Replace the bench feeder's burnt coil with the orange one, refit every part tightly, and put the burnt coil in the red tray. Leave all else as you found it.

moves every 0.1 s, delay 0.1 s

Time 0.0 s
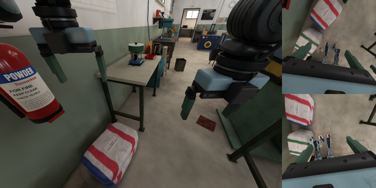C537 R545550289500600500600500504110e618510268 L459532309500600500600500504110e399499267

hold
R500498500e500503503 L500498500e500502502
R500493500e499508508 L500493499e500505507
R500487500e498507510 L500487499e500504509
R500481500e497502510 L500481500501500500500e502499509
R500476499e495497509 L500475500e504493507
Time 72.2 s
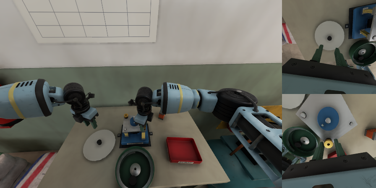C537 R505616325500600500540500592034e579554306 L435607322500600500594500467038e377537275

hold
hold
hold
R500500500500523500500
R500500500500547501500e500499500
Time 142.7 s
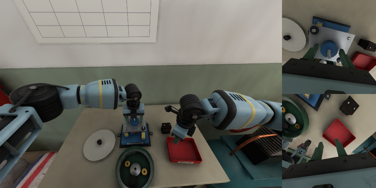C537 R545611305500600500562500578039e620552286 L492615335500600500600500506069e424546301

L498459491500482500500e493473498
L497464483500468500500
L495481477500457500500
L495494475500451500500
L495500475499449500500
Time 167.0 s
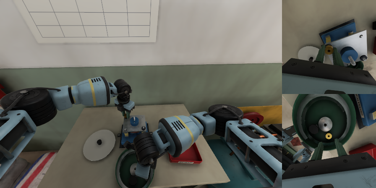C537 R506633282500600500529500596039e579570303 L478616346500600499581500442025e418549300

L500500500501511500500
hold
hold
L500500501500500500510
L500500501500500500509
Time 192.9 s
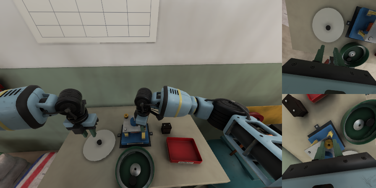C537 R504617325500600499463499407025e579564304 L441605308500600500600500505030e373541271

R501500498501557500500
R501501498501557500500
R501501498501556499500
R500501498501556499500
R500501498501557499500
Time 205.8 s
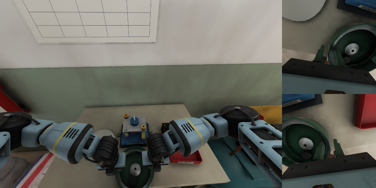C537 R517642286500600500600500506030e590569300 L471642284500600500600500507030e397565289

R500500500500500500470 L500500500499500500470
L499500500
hold
hold
R500499500
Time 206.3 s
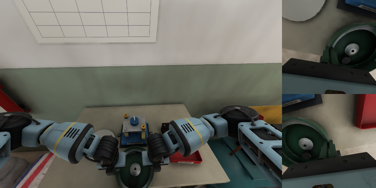C537 R517642286500600500600500506004e590569300 L470642285500600499600500507004e397565289

R500495500 L501495500
R500490500 L501491500
R500487501 L501487500
R499487500 L500487499
L500491499
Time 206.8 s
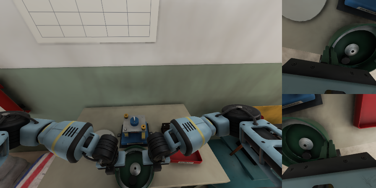C537 R517639286500600500600500506003e591567301 L470639284500600499600500508003e396563289

hold
R500499500
hold
R500496500 L501496500
R500487501 L501487500
R499475502 L501474502
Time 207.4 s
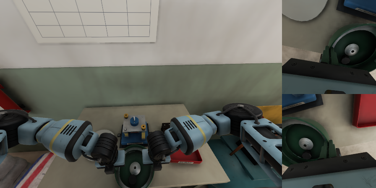C537 R517637286500600500600500506003e591566301 L470637284500600499600500508003e396562289

R499460505500500500500 L500460505
R498451507 L500451507501501500500
R498447511 L500448510e497465501
R498447514e502465503 L500448514
R498450520e502467501 L500450521
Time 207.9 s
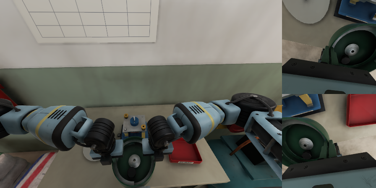C537 R517617289500600501600500506003e592554303 L470617287500600499600500508003e394550290

R498454527e502472499 L500454527
R497461536e500478499 L499462536
R497469543e498484500 L498470544
R497481549e495492502 L498482549500500500500
R497490552e491497503 L497491552
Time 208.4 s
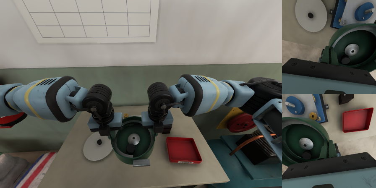C537 R516596306501600500600499506003e593541303 L469596304500600499600500507003e394537289

R497496553500499500500e488499504 L497497554501500501500
R497496551 L497498552
R498497542 L497500543
R498497531 L498498533
R499498517500500501500 L498499518
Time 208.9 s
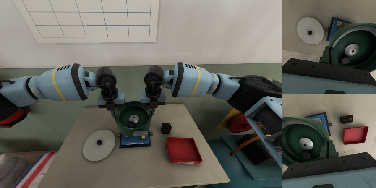C537 R515594331501600500600499507003e586541304 L469594329501600499600499508003e400538293

hold
hold
hold
R500502500 L499504500
R500507500 L499508500
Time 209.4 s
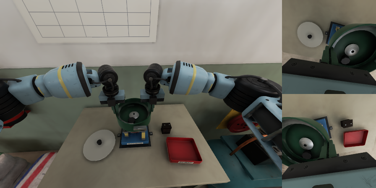C537 R514594336500600501600500506003e585541305 L468593334501600500600499508003e402538294

R500506500499499500500 L499507500500500502500
hold
R500497499
hold
R500499499 L500500499
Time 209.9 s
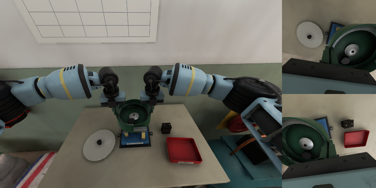C537 R514596336500600501600500507003e585542305 L468596334501600499600500509003e402539294

R500504499 L500505499
R500510499 L500511500
R500513499 L500514500501501502500
R500511500 L499513500
R500506499 L500507499
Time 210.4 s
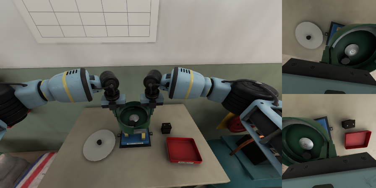C537 R514601336500600501600500507003e585545305 L468601334500600499600500509003e402541294

hold
L499501500
hold
L499502500500500500526
hold
hold
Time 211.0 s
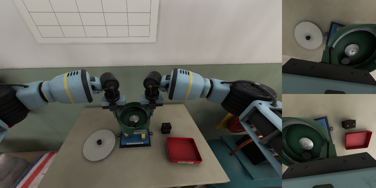C537 R514602336500600501600500507003e585545305 L468602334501600499600500509010e402542294

hold
hold
hold
R500501500499499500526 L501499499
L499489499
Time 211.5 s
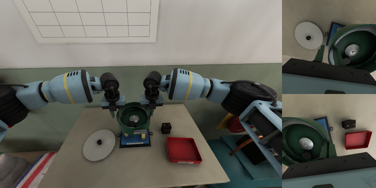C537 R514602336500600501600500507003e585545305 L468602334500600500600500508029e402542294

L495478498500500500521
L479475492
L464485484500501500500
L458506482
R499498499 L461526483
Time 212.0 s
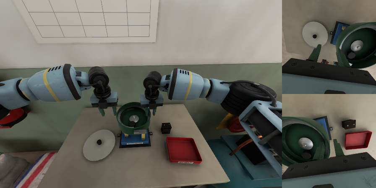C537 R514602336500600500600500508029e584546305 L457594330500600500600500508050e394539290

R498489499500501500500 L468540486500501500500e474516481
R494478497501502500522 L473546488e479517483
R480475490501506500500 L477548489
R466480482500510500500 L479550490500501500500
R456489478500513500500 L481553492
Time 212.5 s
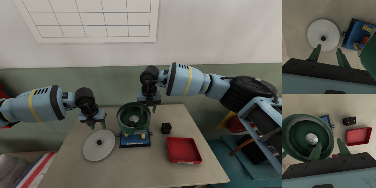C537 R508594333500600500600500501051e582542306 L442616323500600500600500507050e380547279

R454497478500514500500 L485551495
R462500481500512500500 L490543496
R472500485500509501500 L494533497500501501500
R485500492 L497518498
hold
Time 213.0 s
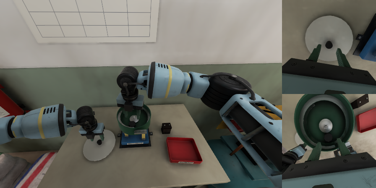C537 R489592323500600500598500481051e565540307 L436639320499600500600501505050e379558276

R500500500
hold
R500502500
R500509500
R500519500
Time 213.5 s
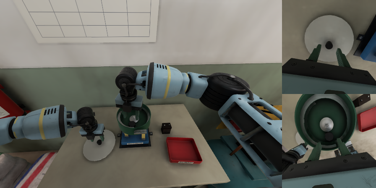C537 R489593323500600500598500481051e564540308 L436640320499600500600501505050e379559276

R501528500
R500533500e499513500
R500530500e498512500
R500523500
R500514500
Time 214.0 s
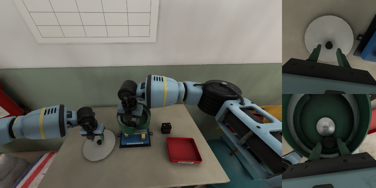C537 R489608323500600500598500481051e564547308 L436639320499600500600501505050e379559276

hold
hold
R500500499500500499460
R500500499500500499460
R500500500500500500460
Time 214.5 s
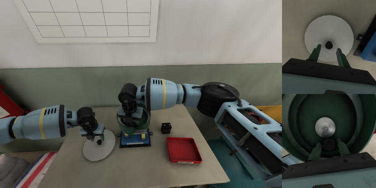C537 R489610323500600500598500481043e564549308 L436640320499600500600501505050e379559276

R500500501500500500461
R500499500
R500493500
R500486500
R500482500
